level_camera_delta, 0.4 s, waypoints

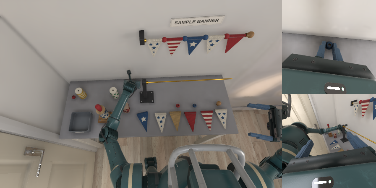R 409 613 161, -97 7 24, 24 0 97, 110. L -99 969 551, 7 77 63, 99 0 -11, 23. Base. Camera 990, -5 91 42, 100 5 0

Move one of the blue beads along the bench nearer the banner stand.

R500500500 L515405379514505501477 B500500500
